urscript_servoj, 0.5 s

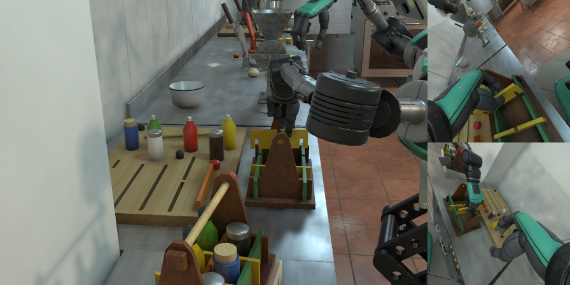R joints 99 64 -46 121 -73 87 -167, 385 -148 311, 5 5 -100, 63 77 7, 40, tips 15 19 124, 24 74 125, 6 75 125, -10 40 67, -21 39 60. L joints 123 61 -107 129 109 -46 -12, 388 60 130, 3 -7 -100, -28 96 -7, 3, tips 15 -38 124, 24 -56 125, 6 -56 125, -10 -42 56, -22 -42 51. Torso joints 231. Base. Camera 109 1164 549, 37 -85 -36, -92 -39 -3
servoj([1.7272, 1.1113, -0.8034, 2.1160, -1.2755, 1.5159, -2.9177]) # right
rq_move(149) # right
set_thumb([0.015, 0.019, 0.124]) # right
set_index([0.024, 0.074, 0.125]) # right
set_middle([0.006, 0.075, 0.125]) # right
set_ring([-0.010, 0.040, 0.067]) # right
set_little([-0.021, 0.039, 0.060]) # right
servoj([2.1454, 1.0664, -1.8666, 2.2443, 1.9105, -0.8008, -0.2030]) # left
rq_move(247) # left
set_thumb([0.015, -0.038, 0.124]) # left
set_index([0.024, -0.056, 0.125]) # left
set_middle([0.006, -0.056, 0.125]) # left
set_ring([-0.010, -0.042, 0.056]) # left
set_little([-0.022, -0.042, 0.051]) # left
set_torso([0.231])
set_base([0.000, 0.000, 0.0000])

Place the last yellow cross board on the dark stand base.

servoj([1.7229, 1.1138, -0.8049, 2.1181, -1.2769, 1.5120, -2.9193]) # right
rq_move(148) # right
set_ring([-0.010, 0.041, 0.066]) # right
servoj([2.1207, 1.0507, -1.8793, 2.2453, 1.9232, -0.7809, -0.2490]) # left
rq_move(255) # left
set_thumb([0.017, -0.055, 0.118]) # left
set_index([0.022, -0.048, 0.122]) # left
set_middle([0.005, -0.047, 0.121]) # left
set_ring([-0.011, -0.042, 0.057]) # left
set_torso([0.232])
set_base([0.000, 0.000, 0.0007])
